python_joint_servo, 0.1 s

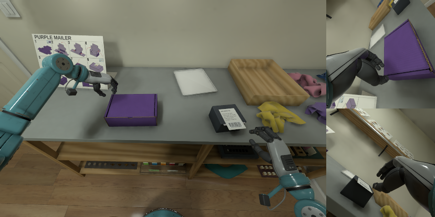R joints -44 50 4 130 -100 -32 137, 385 -322 930, 84 10 -53, 53 6 85, 23, tips 15 28 125, 21 65 125, 4 66 125. L joints 59 36 -35 74 71 -71 -46, 622 259 929, 17 5 -98, -51 86 -5, 30, tips 15 -25 124, 21 -69 125, 4 -70 125. Torso joints 299. Base. Head 0 49. Camera 150 0 1352, 66 0 -75, 0 -100 0
right.servo_j([-0.767, 0.874, 0.068, 2.270, -1.753, -0.560, 2.395])
right.gripper.move(0.023)
right.move_thumb(0.015, 0.028, 0.125)
right.move_index(0.021, 0.065, 0.125)
right.move_middle(0.004, 0.066, 0.125)
left.servo_j([1.030, 0.630, -0.605, 1.291, 1.247, -1.232, -0.809])
left.gripper.move(0.030)
left.move_thumb(0.015, -0.025, 0.124)
left.move_index(0.021, -0.069, 0.125)
left.move_middle(0.004, -0.070, 0.125)
torso.move(0.299)
base.move(0.000, 0.000, 0.000)
head.move(0.000, 0.849)

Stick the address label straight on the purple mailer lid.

right.servo_j([-0.610, 0.853, -0.055, 2.162, -1.779, -0.553, 2.404])
right.gripper.move(0.022)
right.move_thumb(0.015, 0.029, 0.125)
left.servo_j([1.032, 0.627, -0.606, 1.284, 1.247, -1.231, -0.811])
left.move_index(0.022, -0.068, 0.126)
left.move_middle(0.004, -0.069, 0.125)
